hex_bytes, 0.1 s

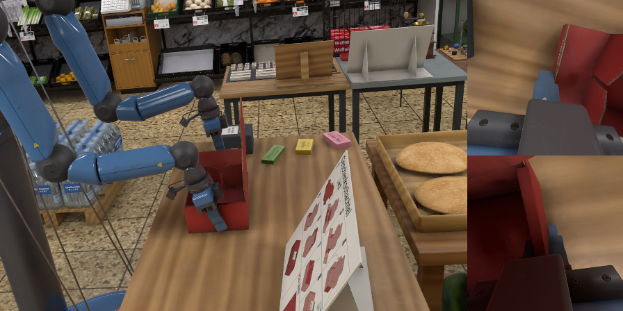R -104 717 1164, 32 95 -1, -2 0 -100, 13. L -106 655 1524, 16 99 0, -2 0 -100, 0. Base. Camera 1538, -4 41 91, 100 10 0

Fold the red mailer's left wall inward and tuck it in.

800800800800800800F5281A8F577580284B7FF94E800800800
